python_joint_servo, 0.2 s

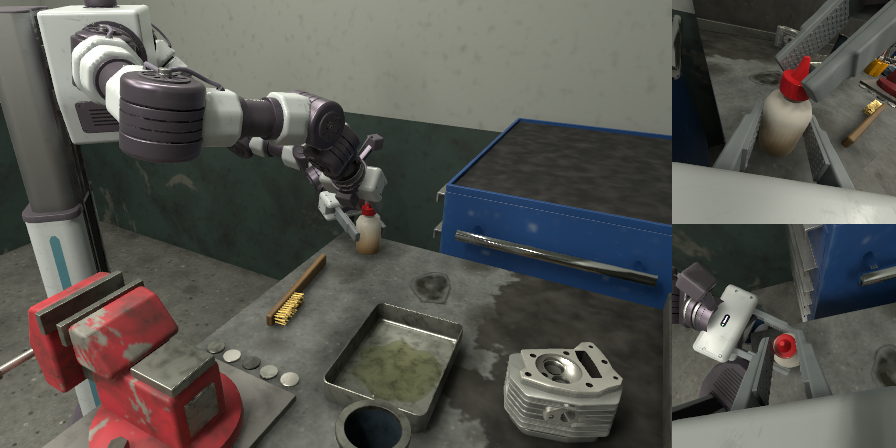R joints 80 76 -91 109 -39 6 -105, 534 -313 953, 47 50 -73, 73 -69 0, 28. L joints 44 -8 -60 60 -29 1 -150, 531 -326 900, 19 -95 -24, -98 -20 0, 50. Torso joints 735. Camera 240 -1188 1358, 22 87 -43, 97 -25 0
right.servo_j([1.399, 1.333, -1.585, 1.894, -0.681, 0.101, -1.832])
right.gripper.move(0.028)
left.servo_j([0.775, -0.140, -1.044, 1.040, -0.499, 0.011, -2.612])
left.gripper.move(0.050)
torso.move(0.735)

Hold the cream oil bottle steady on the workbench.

right.servo_j([1.397, 1.332, -1.585, 1.893, -0.679, 0.102, -1.832])
right.gripper.move(0.000)
left.servo_j([0.775, -0.141, -1.045, 1.038, -0.499, 0.012, -2.612])
left.gripper.move(0.041)
